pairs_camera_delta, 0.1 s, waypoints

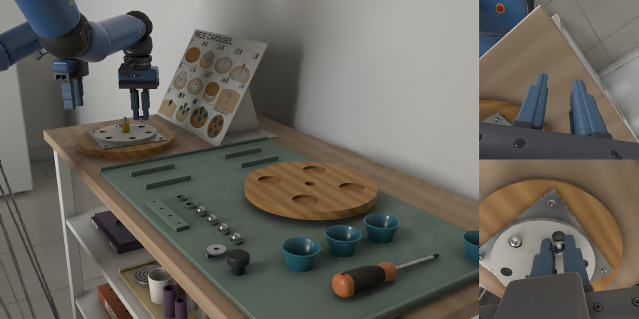R -254 -115 1404, -1 94 34, 100 0 1, 14. L -453 -154 1488, -1 94 34, 27 -32 91, 29. Base. Camera 429, 0 -94 -34

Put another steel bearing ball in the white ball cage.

R: position x=-1 y=+14 z=+7 rotation rx=-0.1 ry=+0.0 rz=+0.0 grip=-14 | L: position x=+0 y=+0 z=+0 | base forward=+1 left=+0 turn_left=+0.0
